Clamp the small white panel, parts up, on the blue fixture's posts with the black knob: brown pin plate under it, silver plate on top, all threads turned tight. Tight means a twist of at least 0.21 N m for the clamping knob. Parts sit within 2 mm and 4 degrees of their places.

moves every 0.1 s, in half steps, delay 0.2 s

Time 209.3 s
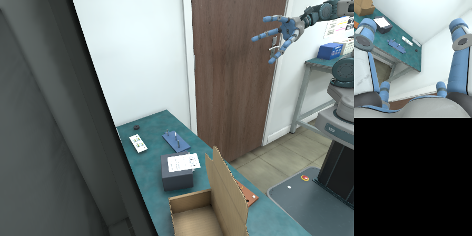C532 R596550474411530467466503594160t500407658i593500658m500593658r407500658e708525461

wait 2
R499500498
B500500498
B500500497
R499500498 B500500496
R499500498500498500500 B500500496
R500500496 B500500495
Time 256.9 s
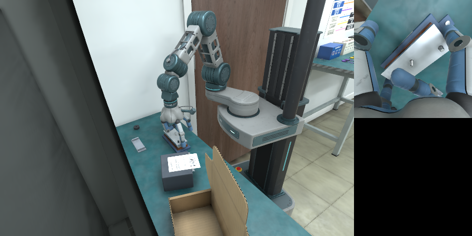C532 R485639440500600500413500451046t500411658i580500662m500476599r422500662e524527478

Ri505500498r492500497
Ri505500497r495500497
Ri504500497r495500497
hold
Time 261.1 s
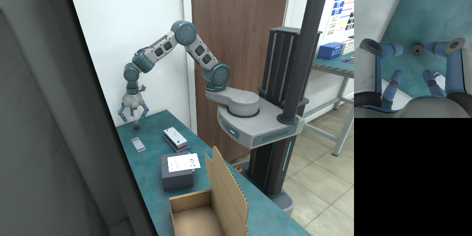C532 R431634474482598509534515407060t500461657i540500658m500540658r458500658e505535484

Rt500506498i491500497m500490497r509500497
R500500500499500498500t500501500i498500499m500498499r503500499
R498508501495500489500t500506498i490500497m500490497r510500497
R496518502490500480500t500498501i503500501m500503501r498500501
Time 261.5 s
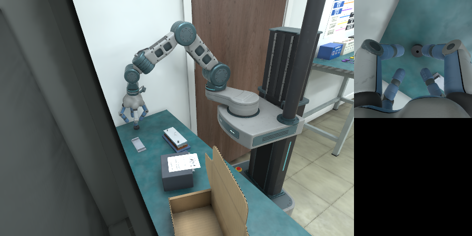C532 R431634474482598509533515407046t500467656i532500656m500532656r467500656e504536484

R495538504489500477500
R497552504489500477500i505500502
R499550503491500487500
R499538503496500495500
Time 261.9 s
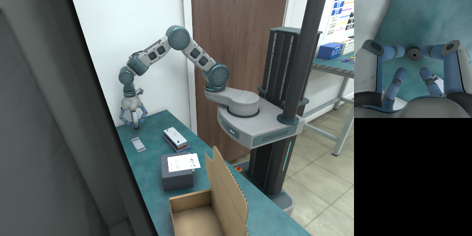C532 R431640475496600503535504406049t500465657i534500657m500533657r466500657e498540485

R503518501
hold
R500500500
hold
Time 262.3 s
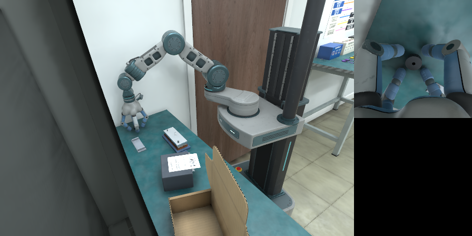C532 R431647475500600500535500406051t500465657i535500658m500535657r465500657e492544486

Rt500504500i495500500m500496500r504500500
hold
Rt500504500i495500500
Rt500504500i495500500m500496500r504500500
Rt500504500i495500500m500496500
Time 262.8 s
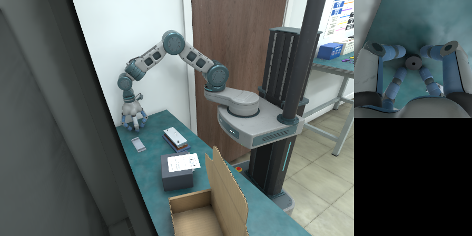C532 R431647475500600500535500406044t500468657i531500658m500532657r468500657e492544486

Rt500504500i495500500m500496500r504500500
Rt500504500i495500500m500496500r504500500
Rt500504500i495500500m500496500r504500500
Rt500504501i495500500m500496501r504500501
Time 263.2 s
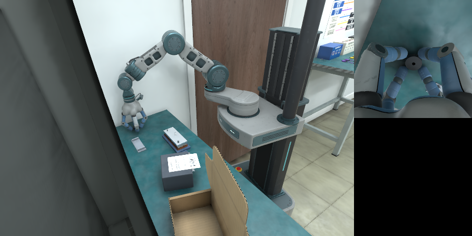C532 R431647475500600500535500406035t500473657i526500658m500527657r472500657e492544486

Rt500504500i495500499m500496500r504500500
Rt500501500i497500499m500499500r501500500
Rt500504497i492500496m500493496r507500496
Rt500508496i486500494m500488494r512500494
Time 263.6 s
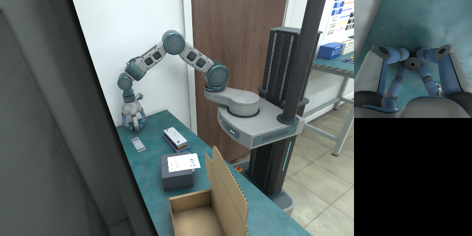C532 R431647475500600500535500406029t500477658i523500658m500524658r475500658e492544486

Rt500510495i484500492m500485493r515500493
Rt500509496
hold
hold
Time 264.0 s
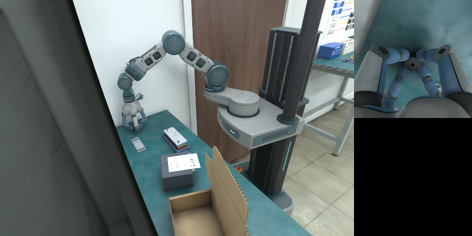C532 R431647475500600500535500406026t500478657i521500657m500523657r476500657e492544486

R503476496499498503500
R507454492501492511500
R521446479502474530500
R536450464501458548500
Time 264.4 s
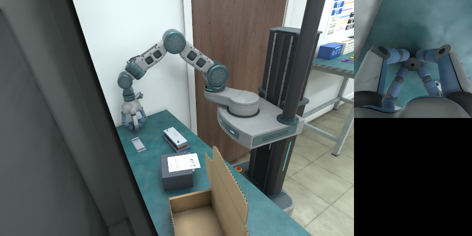C532 R431643474498600500536500407026t500478657i521500657m500523657r476500657e493543486

R551450455508446556500
R560454450515440557500
R575458443525436546500
R588460439532432529500
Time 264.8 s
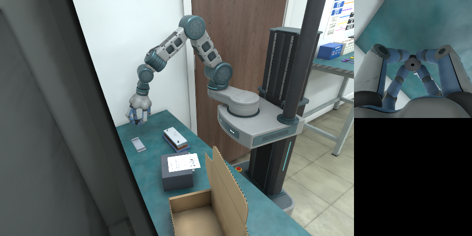C532 R441631465459591497564527428026t500478657i521500657m500523657r476500657e521528488

R599468438536430505500
R605476442537434484500
R605484446533436464500
R602492450530440447500
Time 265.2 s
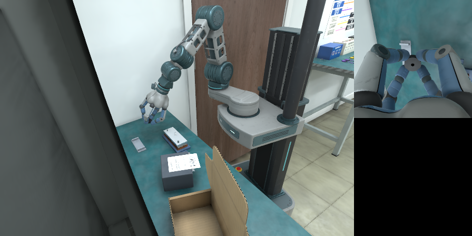C532 R461624452453588495586544477026t500478657i521500657m500523657r476500657e536523490

R594502456522446440500
R582510462515452444500
R554524478507470461500
R524534490503486479500
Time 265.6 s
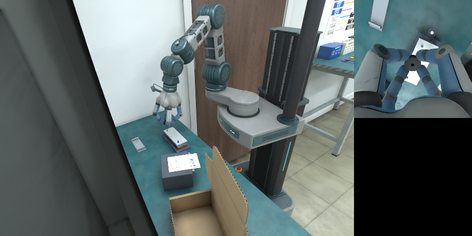C532 R480624443486599498598514516026t500478657i521500657m500523657r476500657e535523488

R509526496
hold
hold
Re500506504
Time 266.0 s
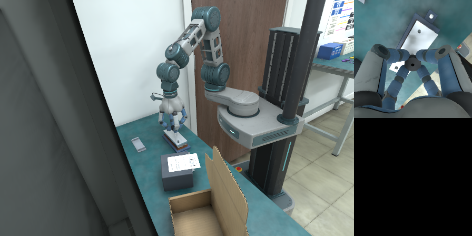C532 R486629441500600500596500527026t500478657i521500657m500523657r476500657e529524483

R498500501
hold
hold
R501504497500488500500
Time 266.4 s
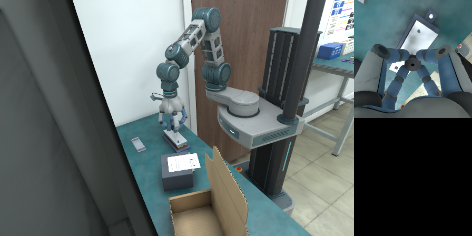C532 R486629441500600500596500527026t500478657i521500657m500523657r476500657e530525483

R501506497500474500500
R500506496500468500500
R501508497500468500500
R501514497500478500500
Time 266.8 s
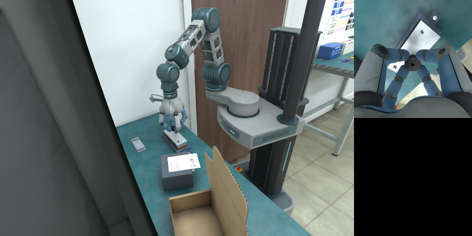C532 R486630440500600500591500541026t500478657i521500657m500523657r476500657e529525483

R501520497
R502522499500498500500
R500520500500502500500
R500512500500516500500
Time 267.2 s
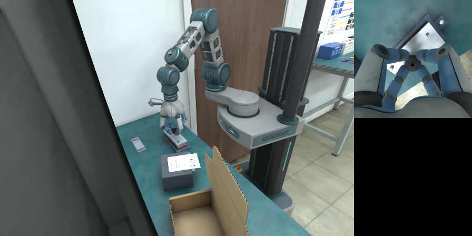C532 R486633440500600500587500550026t500478657i521500657m500523657r476500657e528525481

R500504500500534500500
R499502498500568500500
R499502498500600500500
R499502498500614500500
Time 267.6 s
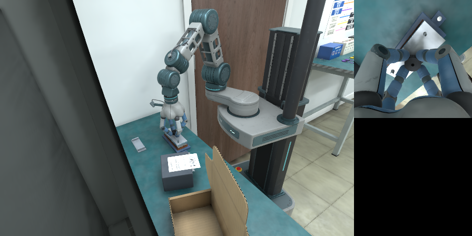C532 R486635440500600500594500534026t500478657i521500657m500523657r476500657e527526480

R499502498500616500500
R497502499500616500500e501504502
R497502499501616502500
R497502499501616502500
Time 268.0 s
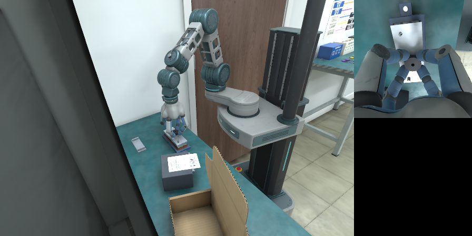C532 R487635440501600500588500453026t500478657i522500657m500523657r476500657e527525480

R496502497500616500500
R496502500498616501500
R496502500500616500500
R496502500500618500500e499504503
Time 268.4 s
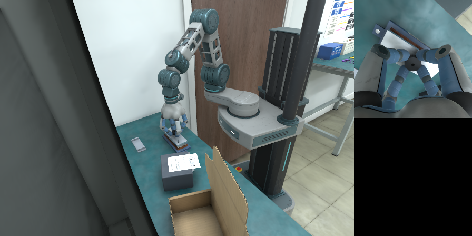C532 R487635440500600500523500403026t500478657i522500657m500523657r477500657e527526480

R496502500500618500500
R496502500498616501500
R496502500500616500500
R496502502500618500500
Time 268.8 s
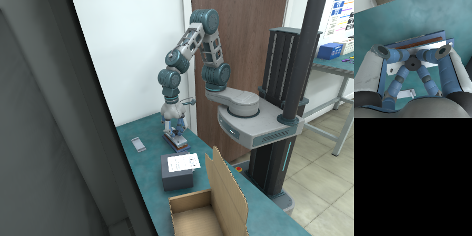C532 R487635440500600500441500419026t500478657i522500657m500523657r477500657e527526480

R496502502500618500500
R496502502500616500500
R496502502500616500500
R496502502500616500500
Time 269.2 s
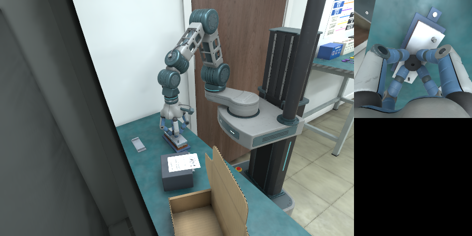C532 R487635440500600500400500503026t500477657i522500657m500523657r477500657e527526480

R496502502500616500500
R496502502500618500500
R499502503500618500500
R499502503500616500500
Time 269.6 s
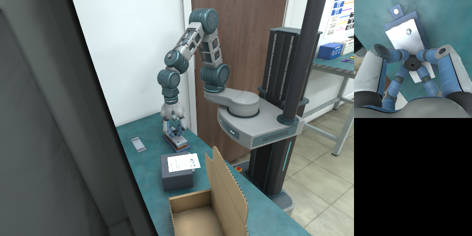C532 R487635440500600500429500570026t500477657i521500657m500523657r476500657e526525480

R499502503500616500500
R498502501500616500500
R498502501500608500500
R498502501500570500500
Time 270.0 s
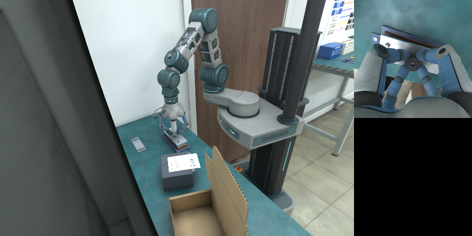C532 R486635440500600500507500600026t500478657i521500657m500523657r476500657e526525480

hold
hold
hold
R500502500500496500500t500504499i493500497m500493497r507500497
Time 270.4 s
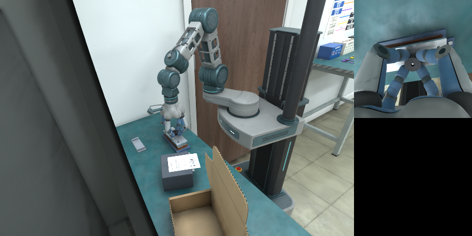C532 R486635440500600500546500589026t500478657i521500657m500523657r476500657e526525480

R500502500500492500500t500499500i499500500m500499500r499500500
R500502500500488500500t500498500i502500500m500502500r498500500
R500502500500478500500t500497500i503500500m500503500r497500500
R500502500500442500500
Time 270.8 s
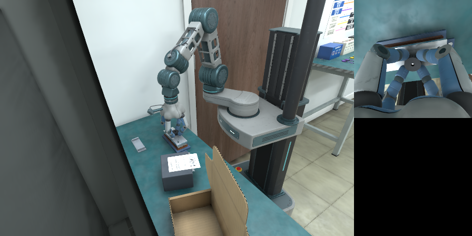C532 R486635440500600500542500591028t500476657i522500657m500524657r475500657e526525480

R500500500500404500500
R500500500500386500500t500499500i503500500m500501500
R500500500500384500500t500498500i503500500m500501500
R500500500500384500500i503500500m500502500
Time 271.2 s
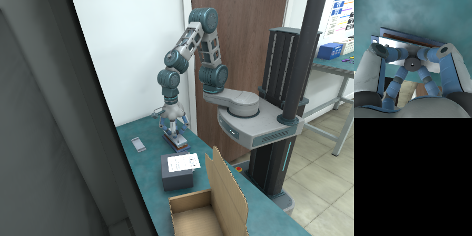C532 R486636440500600500481500598034t500474657i525500657m500526657r472500657e526525479

R500498500500384500500
R500498500500384500500
R500500500500384500500
R498500501500384500500
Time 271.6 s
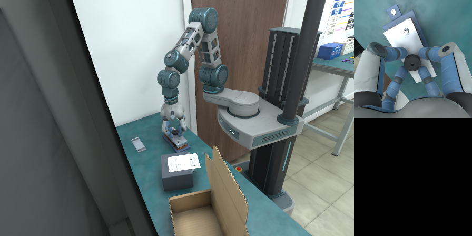C532 R486635440500600500418500558037t500472657i528500657m500528657r472500657e526525479

R498500501500384500500
R500500500500384500500
R500500500500384500500
R500500500500384500500
